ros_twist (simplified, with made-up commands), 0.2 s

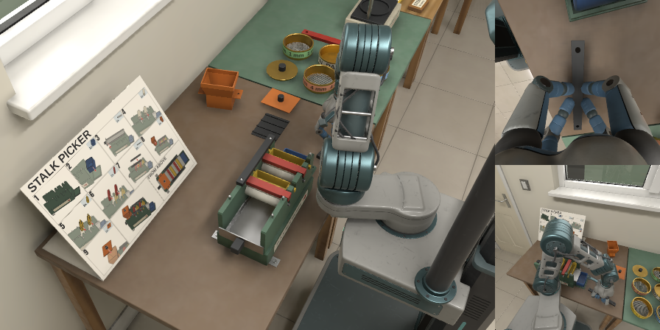R 312 -203 25, 0 0 -100, 55 -84 0, 23, tips 0 -20 155, 21 0 156, 0 21 156, -20 0 156. Camera 43 846 1115, 31 -58 -75, -88 -47 0

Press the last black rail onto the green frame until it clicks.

twist: {linear: {x: 0.003, y: 0.017, z: 0.154}, angular: {x: 0.00, y: 0.00, z: 0.00}}
gripper: {position: 0.008}
thumb: {thumb_x: 0.000, thumb_y: 0.000, thumb_z: 0.000}
index: {index_x: 0.000, index_y: 0.000, index_z: 0.000}
middle: {middle_x: 0.000, middle_y: 0.000, middle_z: 0.000}
ring: {ring_x: 0.000, ring_y: 0.000, ring_z: 0.000}
